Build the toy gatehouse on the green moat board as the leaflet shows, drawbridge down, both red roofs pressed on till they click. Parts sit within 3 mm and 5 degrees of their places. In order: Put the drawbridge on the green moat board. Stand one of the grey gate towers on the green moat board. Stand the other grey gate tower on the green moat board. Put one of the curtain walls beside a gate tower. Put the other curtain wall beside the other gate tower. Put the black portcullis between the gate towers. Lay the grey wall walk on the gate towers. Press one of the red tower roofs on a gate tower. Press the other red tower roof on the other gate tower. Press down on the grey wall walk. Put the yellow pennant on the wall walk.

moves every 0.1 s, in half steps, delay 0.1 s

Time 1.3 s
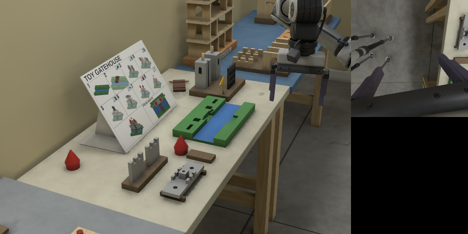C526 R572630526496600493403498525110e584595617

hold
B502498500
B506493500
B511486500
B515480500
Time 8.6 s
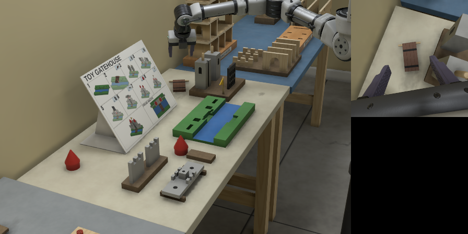C526 R498669731494586551599500511078e592610706

R493568531502510500500
R493554521
R495530509
R500510502
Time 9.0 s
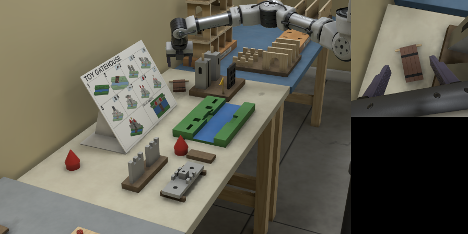C526 R496683737499585553600500502078e587618703

hold
hold
R499514504
R495532509
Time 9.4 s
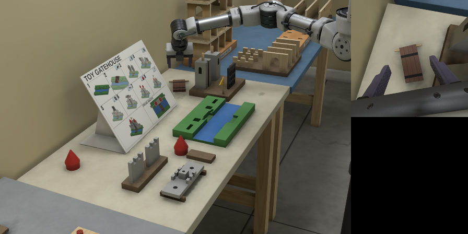C526 R496684737499585553600500502078e587619704

R494554511502500500500
R496572513
R497576509
R497570507
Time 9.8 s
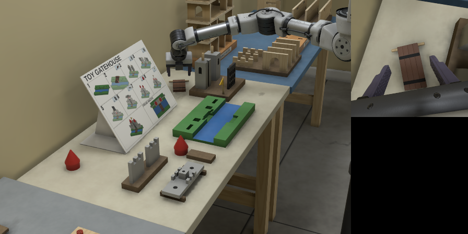C526 R495697740499584554600500502078e585625702

R499554504
R500536502
R500518500
R500506498
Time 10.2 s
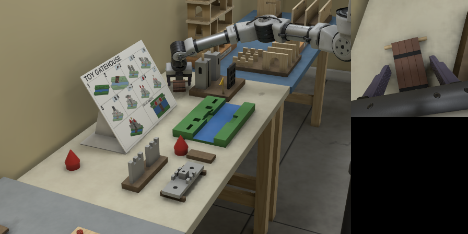C526 R495707741499584554600500503078e583632701

R500500498500502500500
R500500500
hold
R500500500500500500466
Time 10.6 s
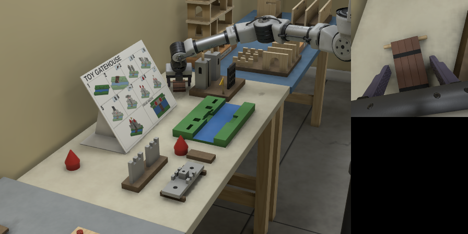C526 R495708740499584554600500502078e583633700

hold
hold
hold
hold
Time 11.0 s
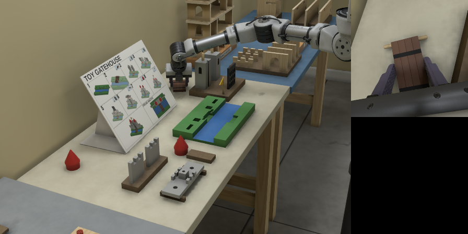C526 R495708740499584554600500502055e583633700

hold
R500498500
R496484503
R490466503
R477446506500496500500
